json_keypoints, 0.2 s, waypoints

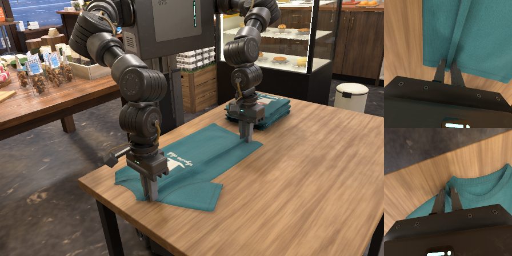R 640 -411 14, 0 -1 -100, -98 -20 0, 14. L 563 -23 15, 0 0 -100, -98 -20 0, 14. Camera 1255 -646 509, -77 46 -44, 54 84 -6
{"right": {"points": [639.5, -410.4, 134.3, 656.4, -407.7, 14.3, 622.7, -414.5, 14.3]}, "left": {"points": [562.7, -23.1, 134.6, 546.2, -26.4, 14.6, 579.8, -19.7, 14.7]}}

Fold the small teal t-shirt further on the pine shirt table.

{"right": {"points": [637.1, -411.3, 132.1, 653.0, -408.8, 12.1, 621.1, -415.0, 12.2]}, "left": {"points": [559.3, -23.4, 132.4, 543.6, -26.6, 12.5, 574.8, -20.5, 12.4]}}
